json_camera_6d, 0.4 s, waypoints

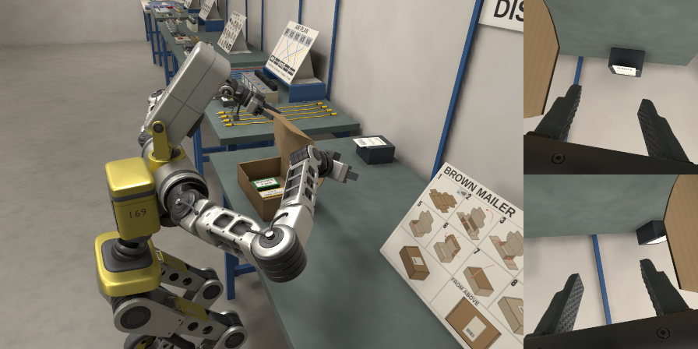R 230 -6 1102, 60 14 79, -72 -32 61, 61. L 59 -222 1486, 86 46 20, 7 -51 86, 61. Base. Camera 724, 1 -87 -48
{"right": {"position": [0.230, -0.006, 1.102], "rotation": [-0.339, 0.936, 0.095, -0.722, -0.323, 0.612], "gripper": 0.061}, "left": {"position": [0.059, -0.222, 1.486], "rotation": [-0.500, 0.728, 0.469, 0.069, -0.506, 0.860], "gripper": 0.061}, "base": [0.000, 0.000, 0.000]}

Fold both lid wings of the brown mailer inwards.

{"right": {"position": [0.217, -0.011, 1.111], "rotation": [-0.328, 0.939, 0.103, -0.721, -0.320, 0.614], "gripper": 0.061}, "left": {"position": [0.056, -0.215, 1.473], "rotation": [-0.488, 0.733, 0.475, 0.068, -0.510, 0.857], "gripper": 0.061}, "base": [0.000, 0.000, 0.000]}
